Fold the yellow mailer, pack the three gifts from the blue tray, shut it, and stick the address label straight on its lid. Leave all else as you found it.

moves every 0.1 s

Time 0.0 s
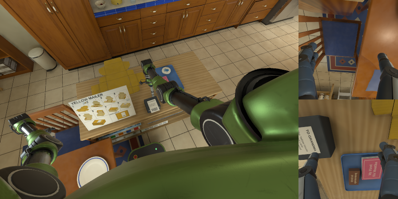C563 R499716385500600500466500594126t500425646i512574647m488574647e519630324 L322714278500600500534500406126t500575645i512426647m488426647e384633254 E481563

R500499498 L497503500
R499499498 E491497
E467491
R499500498 E434482
E402473
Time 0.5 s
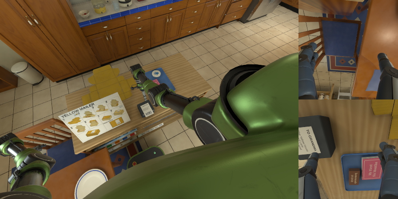C561 R474716381500600500451500587126t500425646i512574647m488574647e503630325 L317715246500600500550500413126t500575645i512426647m488426647e382634233 E471560

E378467
E368464
E374465
E394471
E427480
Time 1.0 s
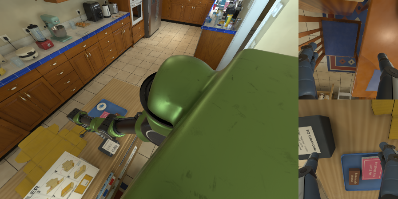C551 R391719332500600500408500539126t500425646i512574647m488574647e449633305 L348718130500600500592500461126t500575645i512426647m488426647e408636159 E434550

hold
hold
hold
hold
hold
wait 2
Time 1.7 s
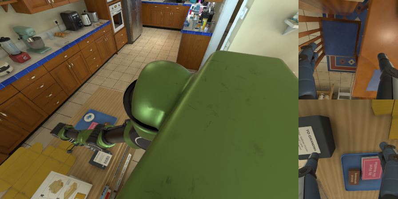C549 R382719321500600500405500531126t500425646i512574647m488574647e442634300 L358718116500600500595500470126t500575645i512426647m488426647e415637150 E428549

R495494503501496502500t500508500i500492500m500492500 L502499505503503503500t500492500i500509500m500509500
R488489509501493504500t500512500i500488500m500488500 L505494513505505506500t500488500i500512500m500512500
R482485513502491506500t500511500i500489500m500489500 L508491519507507508500t500489500i500511500m500511500
R482485514502490506500t500510499i500490499m500490499 L508490521508507509500t500489500i500511500m500511500
R482485514502490506500t500511500i500489500m500489500 L508491521508508510500t500489500i500511500m500511500
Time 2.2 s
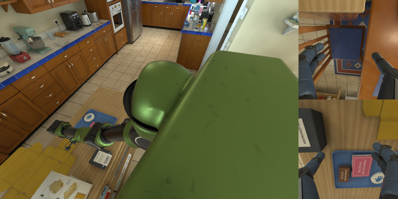C549 R375715326494600501402493520100t500441646i512558647m488558647e440631301 L360714123490599508592512463100t500559646i512442647m488442647e425645155 E428549

R481484514502489506500t500511500i500489500m500489500 L508491520507508511500t500489500i500511500m500511500
R481484513502489505500t500512500i500488500m500488500 L508491519506509511500t500489500i500511500m500511500
R481485513502490505500t500511500i500489500m500489500 L508490520506509511500t500489500i500511500m500511500
R482484513502490506500t500511500i500489500m500489500 L508490520506508510500t500489500i500511500m500511500
R483484514502490506500t500511500i500488500m500488500 L508491520507507509500t500489500i500511500m500511500
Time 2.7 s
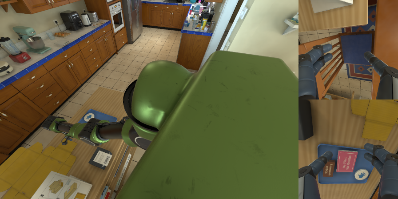C549 R366708333485599502401485504065t500458646i512540647m488540647e436626303 L364709133476595519583530453066t500542646i512459647m488459647e439653161 E428549

R483484514502489506500t500512500i500488500m500488500 L508491520507507508500t500489500i500512500m500512500
R483483515502489506500t500512500i500488500m500488500 L508490521507507509500t500497499i500502499m500502499
R482476518502486508500t500512500i500488500m500488500 L510487527509509510500t500488497i500509498m500509498
R482468523503483510500t500513500i500487500m500487500 L512483534512511512500t500497500i500502500m500502500
R487460526504480511500t500513500i500487500m500487500 L515481539514512513500t500490498i500509499m500509499
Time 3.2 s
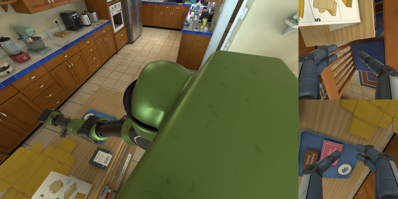C549 R358698341473596500405474482027t500477646i512522647m488522647e435624305 L368703146466587535570549448044t500530645i512469646m488469646e450657166 E428549

R493456527504480511500t500504499i500497499m500497499 L516479541514512514500t500501501i500501501m500501501
R500452526504480512500t500512496i500490497m500490497 L516479542515511513500
R505450526504479512500t500504499i500497499m500497499 L515479542516511512500
R508449526504479512500t500510497i500491498m500491498 L515480542516511511500i500499500m500499500
R510449525504479511500t500498502i500500501m500500501 L514480542517511511500
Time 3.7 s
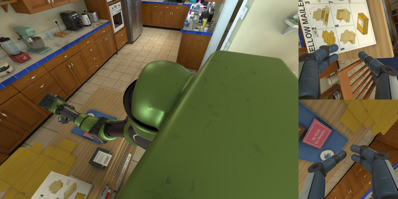C549 R357676354458590494421460453006t500489643i512512645m488512645e443631308 L374692165458570559550571451043t500531645i512471647m488471647e462660172 E428549

R513451523503479511500t500503500i500498500m500498500 L514480542517511510500
R517452521503479511500t500496502i500502502m500502502 L514480542518511509500
R524456517504479511500i500502501m500502501 L515480542518512508500
R531458513504479511500 L515480542519512508500
R539463508503479511500 L514480541519512508500
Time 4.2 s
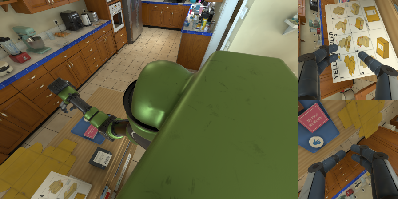C549 R366656362447583483448452430011t500485645i512514647m488514647e451637313 L380682185463546581532588465043t500531645i512470647m488470647e471661175 E428549

R544465505503479512500 L514480541519512507500
R548468502503479512500 L514480542519513506500
R549471500503480511500 L514480541519514505500
R542476499503483509500 L512484535516513503500
R534481499502486507500 L509488527513510502500
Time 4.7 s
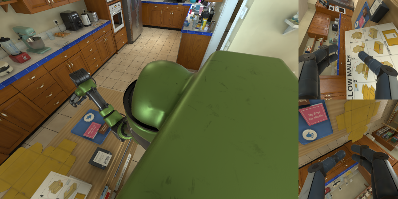C549 R385643363441574470479449417012t500485645i512514647m488514647e463644315 L385673204477520595520597485043t500531645i512470647m488470647e474661177 E428549

R528483498502488506500 L507490522511509502500
R525485498501490505500 L506491520510508502500
R517490498501493504500 L506491520510509501500
L506491520509509501500
L506491520509509501500
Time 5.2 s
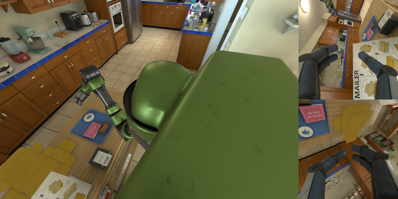C549 R393638364440571464492450414012t500485645i512514647m488514647e469646317 L388668214490505599517599497043t500531645i512470647m488470647e473661176 E428549

R500500498 L506491520509509501500
L506491521510510501500
L507491521510510501500
L507491521509510502500
L507491520509510502500
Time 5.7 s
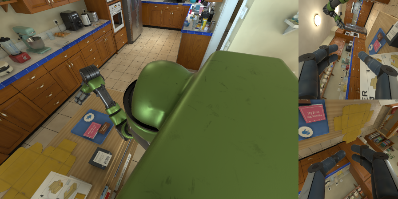C549 R393638364440571464492449414012t500485645i512514647m488514647e469645317 L392663224504491599515599509043t500531645i512470647m488470647e471661175 E428549

L506490520509510502500
L506490520509511501500
L506491521509511502500
L507490522510510502500
L509487529513510505500
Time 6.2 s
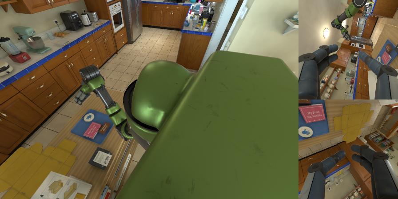C549 R393638364440571464492449414012t500485645i512514647m488514647e469645317 L395658234520477595514597521043t500531645i512470647m488470647e466660175 E428549

L511484534515510506500
R501500498 L508488526511507505500
hold
L502499502
hold
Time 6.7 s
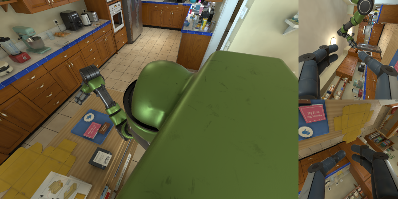C549 R393638363440571464492449414012t500485645i512514647m488514647e469645317 L398653242529467590511595531043t500531645i512470647m488470647e464660176 E428549

L500501498
hold
hold
L499502498
R500500497 L499503497
R501500496
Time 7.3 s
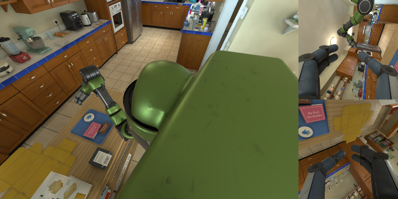C549 R393638363440571464492449414012t500485645i512514647m488514647e469646317 L397653242529467590511595531043t500531645i512470647m488470647e464660176 E428549

hold
hold
hold
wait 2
B500497500
R500500498 B500492500
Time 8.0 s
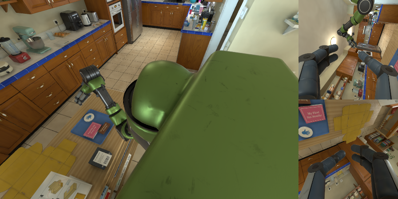C549 R394638363440571464492449414012t500485645i512514647m488514647e469646317 L397654242529467590511594531043t500531645i512470647m488470647e464660176 E428549

B500488500
B500484500
B500480500
B500476500
B500473500
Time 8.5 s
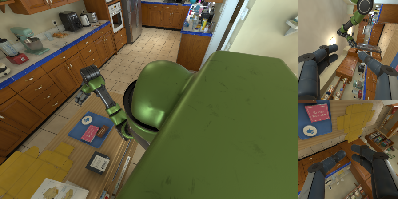C549 R394638364440571464492449414012t500485645i512514647m488514647e469646317 L397654243529467590511595531043t500531645i512470647m488470647e464660176 E428549

B500469500
B500466500
B500462500
B500459500
B500456500
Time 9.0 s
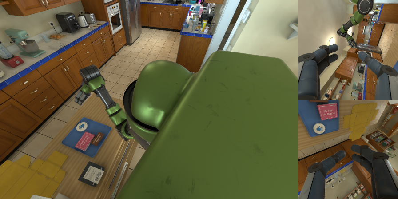C549 R394638364440571464492449414012t500485645i512514647m488514647e469646318 L397654243529467590511594531043t500531645i512470647m488470647e464660177 E428549

B500453500
B500450500
B500447500
B500446500
L503498504500500501500 B500445501
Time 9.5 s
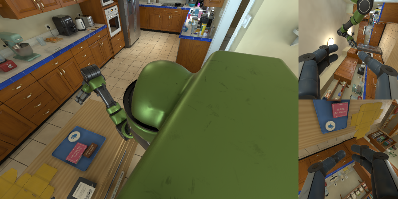C548 R395637368440572464492450414012t500485645i512514647m488514647e472645326 L399654247529466590511594532043t500531645i512470647m488470647e467660184 E428549

B500442500
B500439500
B500437500
B500436500
B500436500
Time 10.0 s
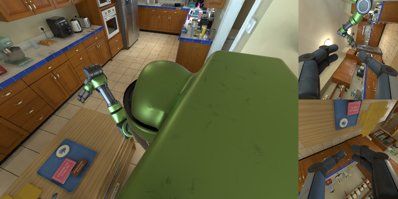C549 R396638370440571464492449414012t500485645i512514647m488514647e472645325 L399654249529468590510595531043t500531645i512470647m488470647e467660182 E428549

B500437500
B500437500
B500436500
B500436500
B500436500
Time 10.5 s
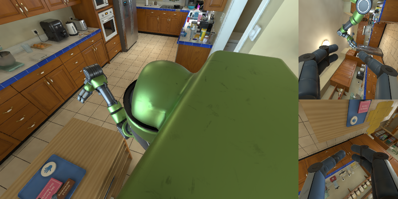C548 R396638370440571464492450414012t500485645i512514647m488514647e472645327 L399654249529467590510594531043t500531645i512470647m488470647e467660184 E428549

B500437500
B500438500
B500440500
B500442500
B500444500
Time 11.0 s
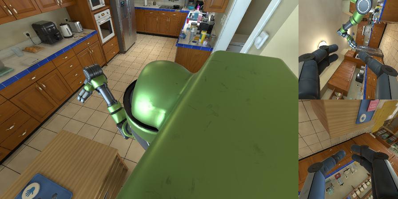C549 R396638370440571464492449414012t500485645i512514647m488514647e472645326 L399654249529467590510594531043t500531645i512470647m488470647e467660183 E428549

B500445500
B500447500
B500450500
B500453500
B500455500
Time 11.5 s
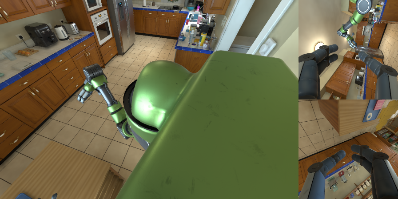C549 R396638370440571464492449414012t500485645i512514647m488514647e472645326 L399654249529467590510595531043t500531645i512470647m488470647e467660183 E428549

B500458500
B500462500
B500465500
B500469500
B500472500
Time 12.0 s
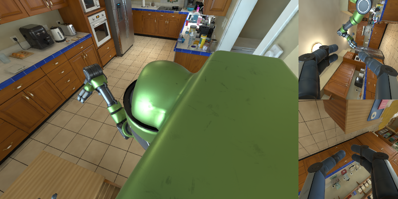C549 R396638370440571464492449414012t500485645i512514647m488514647e472645326 L399654249529467590510595531043t500531645i512470647m488470647e467660183 E428549

B500476500
B500480501
B500484500
B500488500
B500493500
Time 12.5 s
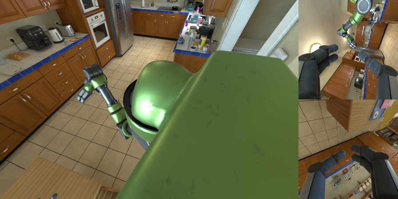C549 R396638370440571464492449414012t500485645i512514647m488514647e472645326 L399654249529467590510595531043t500531645i512470647m488470647e467660183 E428549

B500497500
B500498501
B500495505
B500490510
B500486515
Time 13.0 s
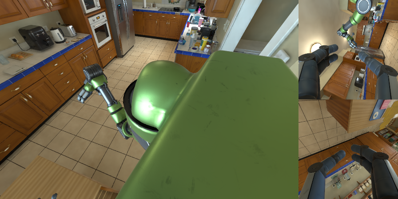C548 R396638371440571464492450414012t500485645i512514647m488514647e473645328 L399654250529467590510594531043t500531645i512470647m488470647e468660185 E428549

B501481520
B501476525
B501472529
B501469533
B501465537
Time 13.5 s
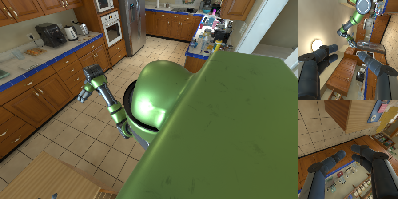C548 R396638370440571464492449414012t500485645i512514647m488514647e472645326 L399654249529467590510594531043t500531645i512470647m488470647e467660184 E428549

B501461541
B502458545
B502454549
B502450552
B502447555
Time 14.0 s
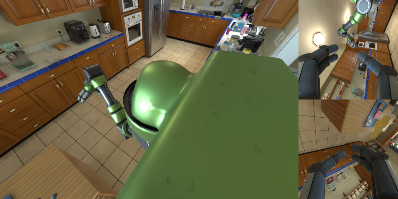C548 R396638370440571464492450414012t500485645i512514647m488514647e472645327 L399654250529467590510594531043t500531645i512470647m488470647e467660184 E428549

B503445558
B504443561
B504441563
B504439565
B504437567
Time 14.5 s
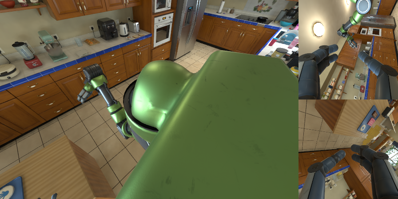C548 R395638370440571464492449414012t500485645i512514647m488514647e472645327 L399654249529467590510594531043t500531645i512470647m488470647e467660184 E428549

B504435569
B504434570
B504434570
B504434570
B504434570
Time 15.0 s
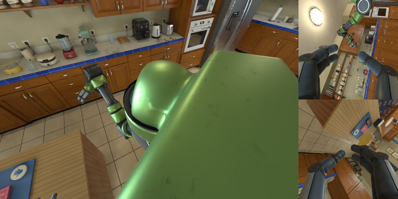C548 R395638370440571464492449414012t500485645i512514647m488514647e471645326 L399654249529467590510595531043t500531645i512470647m488470647e466660183 E428549

B504434570
B504434570
B504435569
B504436567
B504438566
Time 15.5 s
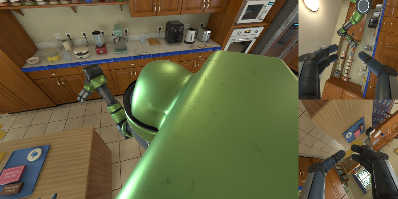C549 R395638370440571464492449414012t500485645i512514647m488514647e472645326 L399654249529467590510595531043t500531645i512470647m488470647e466660183 E428549

B504440564
B503442562
B503444559
B503446556
B503449553
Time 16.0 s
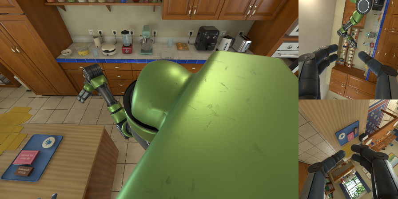C549 R395638370440571464492449414012t500485645i512514647m488514647e472645326 L399654249529467590510594531043t500531645i512470647m488470647e467660183 E428549

B502453551
B502456547
B501459543
B501463539
B501467535
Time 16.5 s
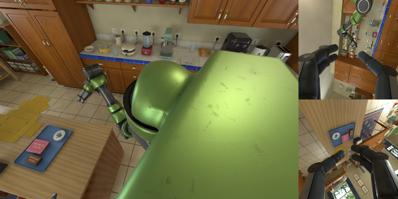C549 R395638370440571464492449414012t500485645i512514647m488514647e472645326 L399654249529467590510595531043t500531645i512470647m488470647e467660183 E428549

B501471530
B501476526
B501480521
B500484517
B500489512
